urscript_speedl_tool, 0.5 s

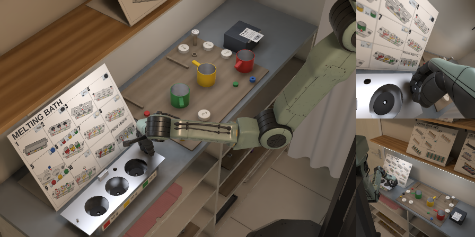R -106 1345 1141, 0 100 0, -24 0 97, 15, tips 9 38 147, 32 68 149, 7 76 150, -14 52 68. Base. Camera 1422, 0 72 69, 100 0 0

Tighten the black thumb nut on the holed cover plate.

speedl(in_tool([0.000, 0.001, 0.002, 0.00, 0.00, -0.91]), a=5)
rq_move(186)
set_thumb([0.009, -0.021, 0.002])
set_index([0.001, 0.026, 0.001])
set_middle([0.001, 0.020, 0.001])
set_ring([0.000, -0.004, 0.009])
set_base([0.000, 0.000, 0.000])
